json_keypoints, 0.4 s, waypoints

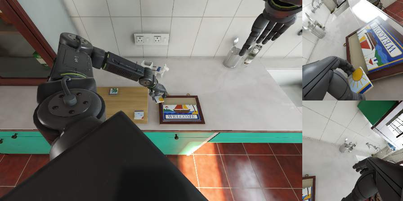R 530 93 467, 0 0 -100, 100 0 0, 81, tips 13 -10 103, 18 89 104, 3 90 105, -11 90 102, -24 88 86. L 441 337 58, -14 5 -99, -91 38 14, 52, tips 13 -7 104, 20 -71 105, 5 -71 106, -8 -35 51, -18 -33 47. Base. Head 46 55. Camera 104 54 658, 40 41 -82, 72 -70 0
{"right": {"points": [530.2, 92.9, 587.0, 479.7, 92.8, 467.1, 580.3, 92.6, 466.9], "thumb": [12.5, -10.3, 103.3], "index": [17.8, 89.0, 104.3], "middle": [3.3, 89.6, 105.3], "ring": [-10.6, 89.9, 102.2], "little": [-23.7, 87.8, 85.8]}, "left": {"points": [457.4, 331.9, 176.8, 408.1, 351.1, 63.2, 473.9, 323.6, 52.9], "thumb": [12.7, -6.7, 104.5], "index": [20.2, -71.3, 105.4], "middle": [5.1, -71.3, 105.5], "ring": [-8.2, -34.6, 51.1], "little": [-18.3, -33.1, 46.9]}, "base": [0.0, 0.0, 0.000], "head": [0.802, 0.960]}

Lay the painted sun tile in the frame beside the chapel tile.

{"right": {"points": [529.2, 92.7, 587.1, 478.7, 92.7, 467.1, 579.3, 92.5, 467.0]}, "left": {"points": [489.6, 295.3, 168.0, 468.6, 314.9, 48.1, 511.0, 276.5, 48.0], "thumb": [12.8, -11.0, 104.5], "index": [19.9, -69.5, 105.4], "middle": [5.1, -69.2, 105.3], "ring": [-8.3, -34.7, 50.9], "little": [-18.0, -33.1, 47.3]}, "head": [0.794, 0.956]}
